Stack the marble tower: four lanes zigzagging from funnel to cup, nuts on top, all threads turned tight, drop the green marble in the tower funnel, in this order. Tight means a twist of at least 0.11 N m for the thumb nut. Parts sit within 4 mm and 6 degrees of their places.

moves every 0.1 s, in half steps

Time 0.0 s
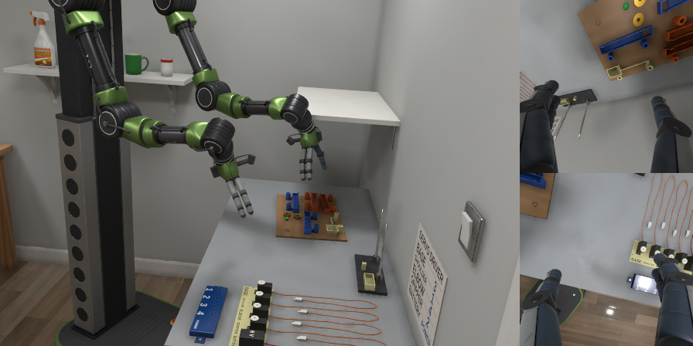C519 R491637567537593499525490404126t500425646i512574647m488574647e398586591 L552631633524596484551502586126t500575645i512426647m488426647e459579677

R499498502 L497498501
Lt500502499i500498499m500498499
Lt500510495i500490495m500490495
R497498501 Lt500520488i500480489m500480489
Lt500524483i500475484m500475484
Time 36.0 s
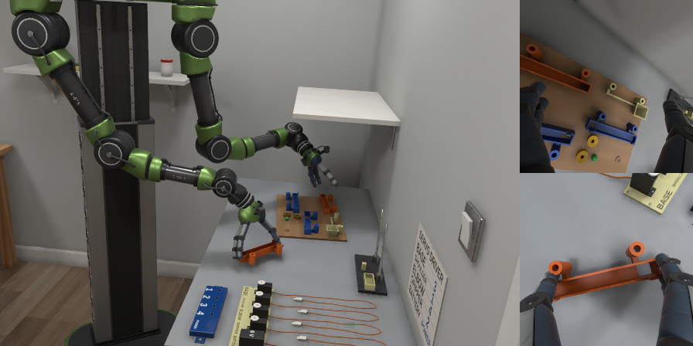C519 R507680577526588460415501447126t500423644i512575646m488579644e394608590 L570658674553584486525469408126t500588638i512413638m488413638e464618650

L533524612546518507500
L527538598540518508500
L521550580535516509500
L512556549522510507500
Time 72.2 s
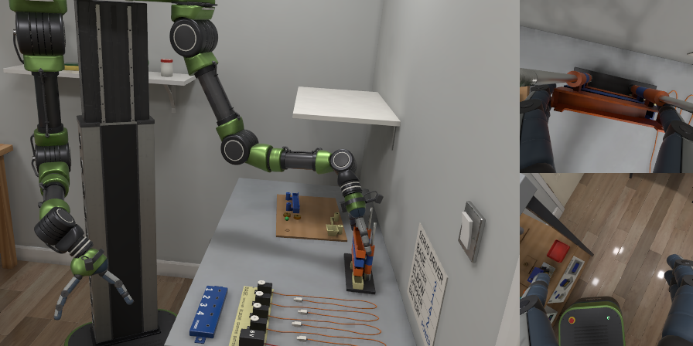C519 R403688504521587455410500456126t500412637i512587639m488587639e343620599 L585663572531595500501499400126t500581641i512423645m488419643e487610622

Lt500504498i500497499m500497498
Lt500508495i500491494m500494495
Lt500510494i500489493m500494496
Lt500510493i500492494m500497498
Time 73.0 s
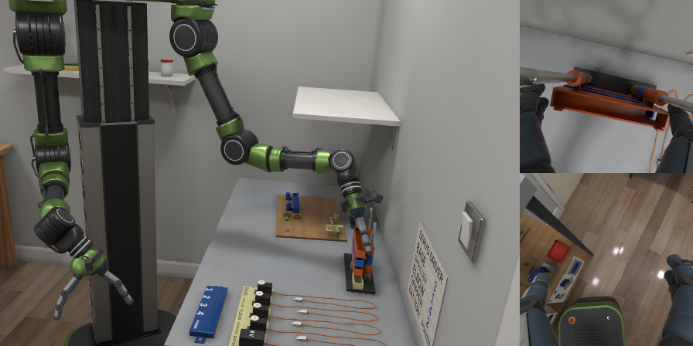C519 R403688504521587455410500456126t500412637i512587639m488587639e343620599 L584663572531595500501499400126t500592634i512412639m488413639e487610622

Lt500495504
Lt500496503
L497486501
L497468501t500498501
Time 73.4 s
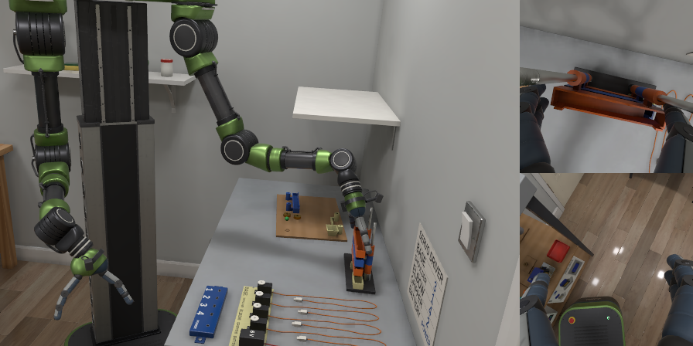C519 R403688504521587455410500456126t500412637i512587639m488587639e343620599 L584662572531595500501499400126t500588638i512413639m488413639e487610622

L493448507507510500500t500499500
L483430518519524501500
L471436536534546499500
L457460556548570497500t500501500
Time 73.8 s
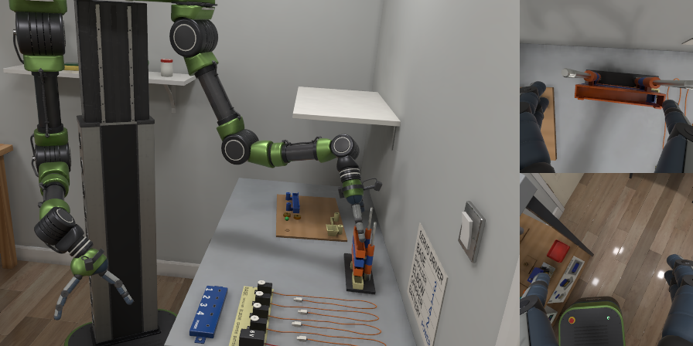C519 R403688504521587455410500456126t500412637i512587639m488587639e343620599 L581651576532595507483513402126t500587638i512413639m488413639e487610622

L448486573556590489500
L445504584556598482500
L449514589552600477500
L455520591545598473500
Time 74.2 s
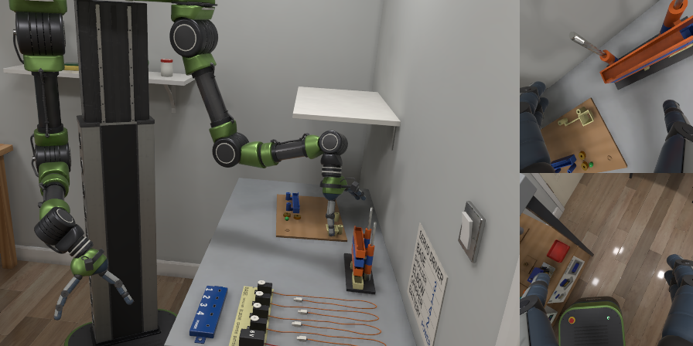C519 R403688504521587455410500456126t500412637i512587639m488587639e343620599 L573652591550586513438545436126t500588638i512413639m488413639e480614625

L461524592539594471500
L467524591531588468500
L474524589524584468500
L479524587519580469500
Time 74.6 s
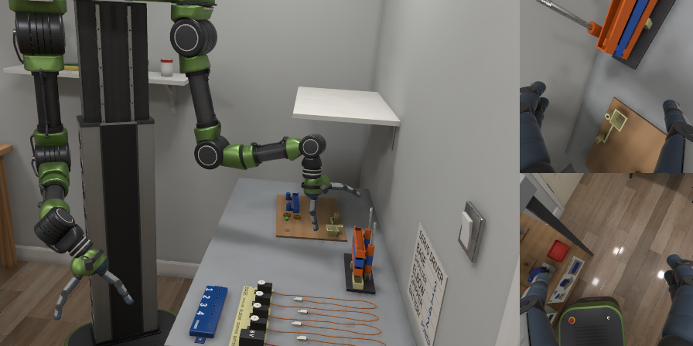C519 R403688504522587455410500456126t500412637i512587639m488587639e343620599 L569656606568573494427566485126t500588638i512413639m488413639e464619633

L485524586514576473500
L488524586508574474500
L492522586504572476500
L494522588502570479500
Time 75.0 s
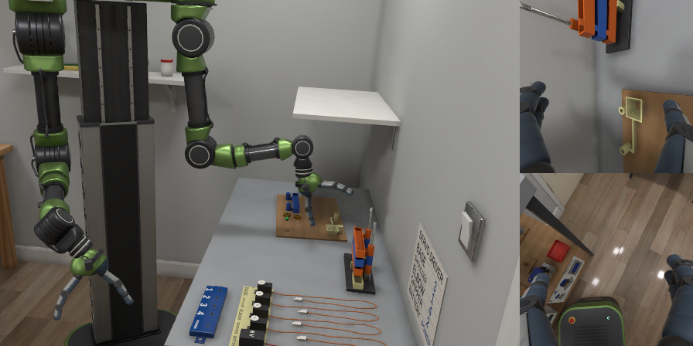C519 R403688504522587455410500456126t500412637i512587639m488587639e343620599 L567660621569563465439577519126t500588638i512413639m488413639e454620638

L496520591500570483500
L498520595499572487500
L500518604499574494500
L501518612501578503500
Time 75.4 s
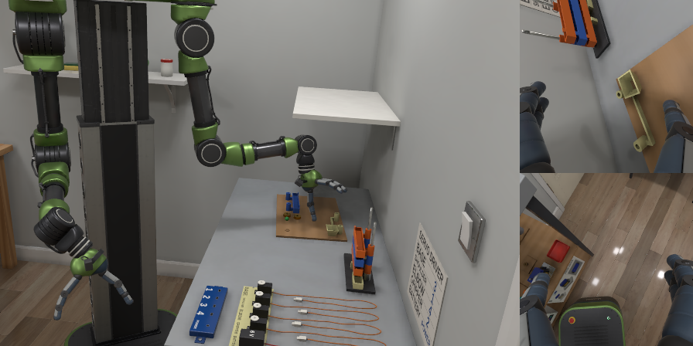C519 R403688504522587455410500456126t500412637i512587639m488587639e343620599 L567664635555559440456581539126t500588638i512413639m488413639e460620642

L497514619505582513500
L492508623511584522500
L482502623522582532500
L471496621533578537500
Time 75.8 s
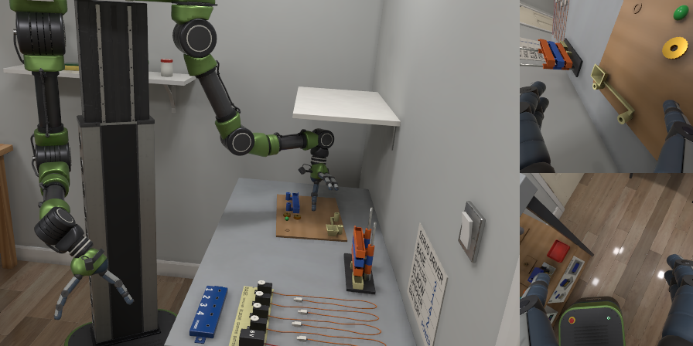C519 R403688504522587455410500456126t500412637i512587639m488587639e343620599 L565667659507568427474572564126t500588638i512413639m488413639e483612654

L457492613545572540500
R497500501 L444488604558566539500
L431488594567558536500
L421488584575550532500
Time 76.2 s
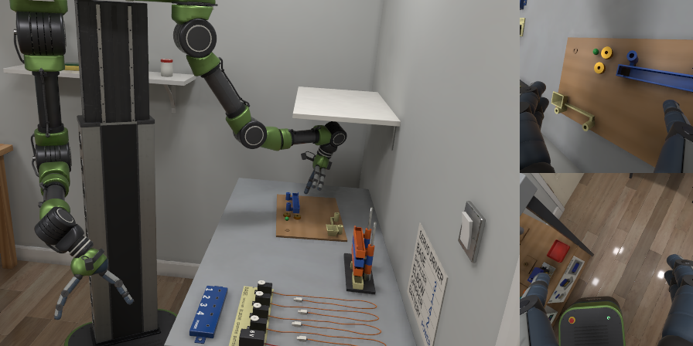C519 R403688504521587455410500456126t500412637i512587639m488587639e343620599 L556666676470583453489546588126t500588638i512413639m488413639e493606656

L416496571575528529500
L419506559571502524500
L439522541556488517500
L464540521533488508500
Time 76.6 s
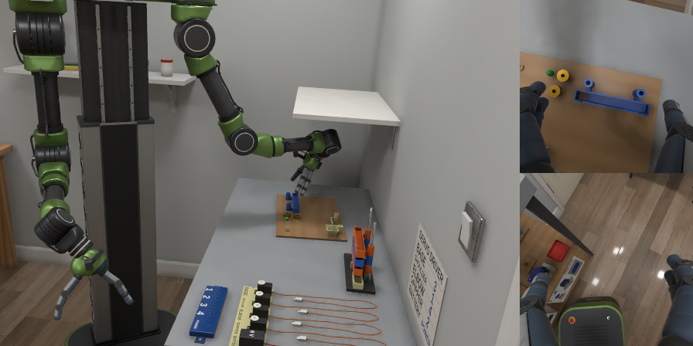C519 R403689504522587455410500456126t500412637i512587639m488587639e343620599 L541668689454588493491503600126t500588638i512413639m488413639e486611651

L486542507
L494530501
hold
L497504501
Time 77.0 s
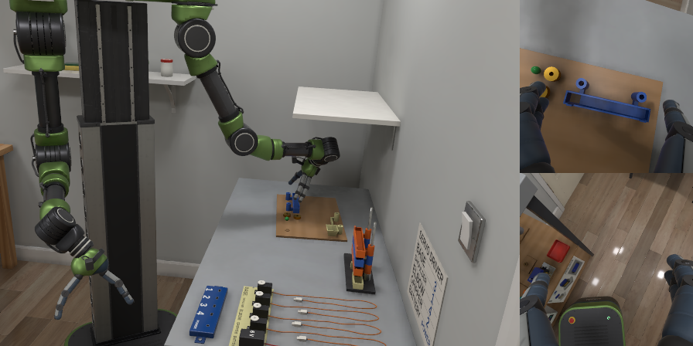C519 R403688504521587455410500456126t500412637i512587639m488587639e343620599 L540673690453588495490500599126t500588638i512413639m488413639e486611650

hold
L497500501
hold
hold
L498512499
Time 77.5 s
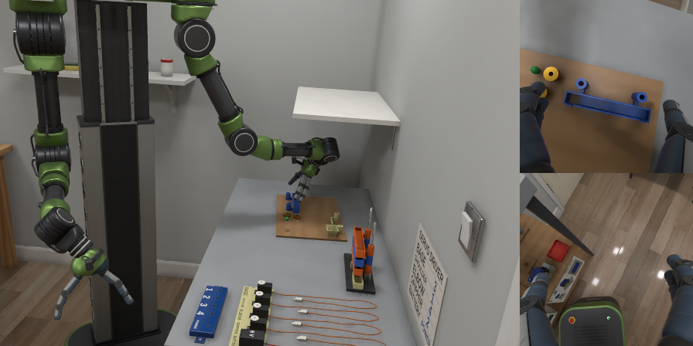C519 R403688504521587455410500456126t500412637i512587639m488587639e343620599 L540673689453588495490500599126t500588638i512413639m488413639e486611650

L498528499
L496544499
L497550501
L497544501
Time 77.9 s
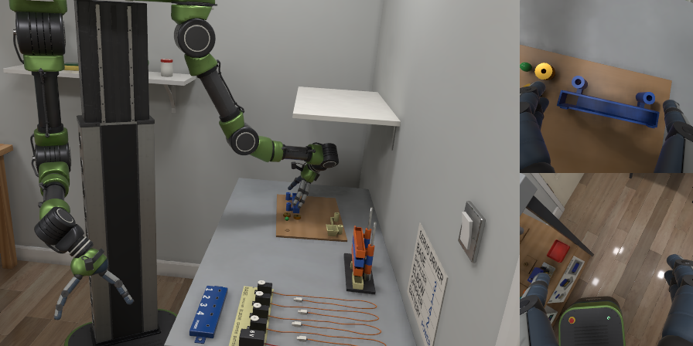C519 R403688504522587455410500456126t500412637i512587639m488587639e343620599 L540680689453588495490500599126t500588638i512413639m488413639e488610651

L497534501501500498500
hold
hold
L497500501
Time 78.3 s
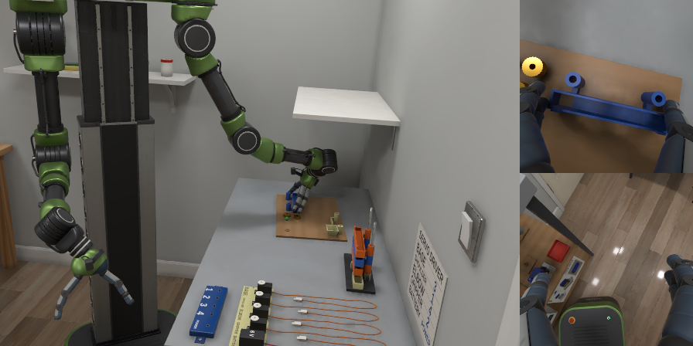C519 R403688504521587455410500456126t500412637i512587639m488587639e343620599 L540684689453588496490499599126t500588638i512413639m488413639e489610651

hold
hold
Lt500493504i500504503m500503503
Lt500485508i500511507m500511507
Li500511507m500512507
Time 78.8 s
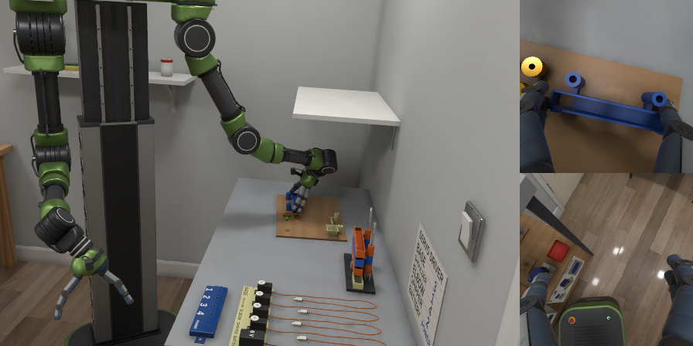C519 R403688504521587455410500456126t500412637i512587639m488587639e343620599 L540684689453588496490499599126t500581642i512419642m488416641e489610651

Lt500499501i500512506m500502501
Lt500497501i500501500m500506503
Lt500488504i500505501m500513505
Lt500477508i500510503m500519507
Lt500476508i500514504m500520507
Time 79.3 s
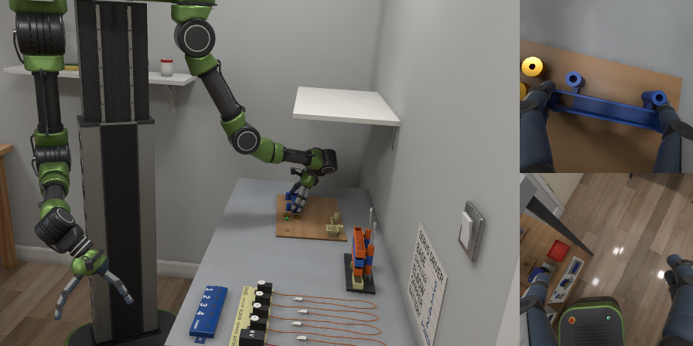C519 R403688504521587455410500456126t500412637i512587639m488587639e343620599 L540684689453588496490499599126t500579642i512423644m488418642e489610651

L498496499
L497480501
L499458497498502499500
L508440488486506493500
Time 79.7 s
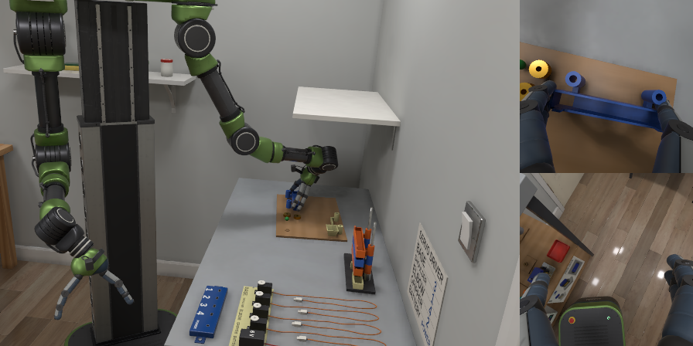C519 R403688504521587455410500456126t500412637i512587639m488587639e343620599 L540680689454589496490500600126t500579643i512424644m488419642e488610650

L521434473472506484500
L539442454458480469500
L553456437450448459500
L557468430452420453500
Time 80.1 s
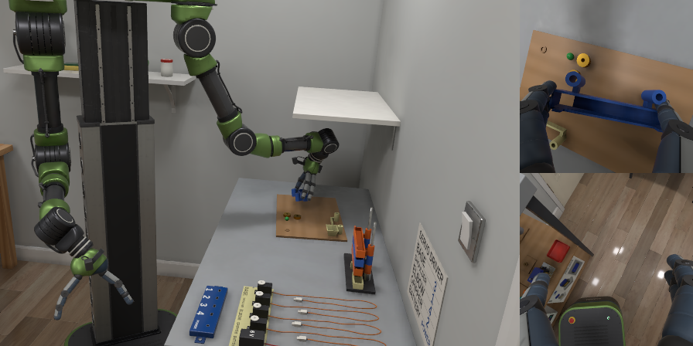C519 R403689504521587455410500456126t500412637i512587639m488587639e343620599 L548671679475591468477527594126t500579643i512424644m488419642e485611652

L554476431459404450500
L546482432469396450500
L542484432479394452500
L535486434490396457500
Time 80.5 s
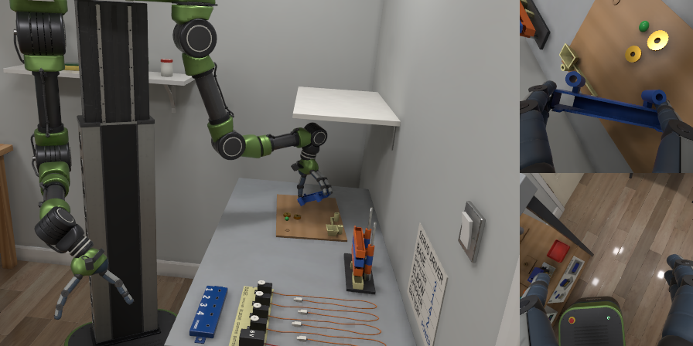C519 R403688504521587455410500456126t500412637i512587639m488587639e343620599 L558668667528584454441553561126t500579643i512424644m488419642e475615650

L531488436496400463500
L527488439500404471500
L526488438503410478500
L522486435504414483500
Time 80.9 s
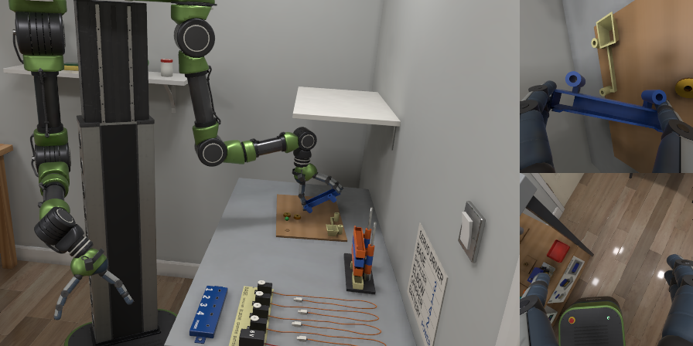C519 R403688504521587455410500456126t500412637i512587639m488587639e343620599 L564666656561577482426564522126t500579643i512424644m488419642e461620642

L521484434503416488500
L518478430501418496500
L517474425497420501500
L520466414492420504500
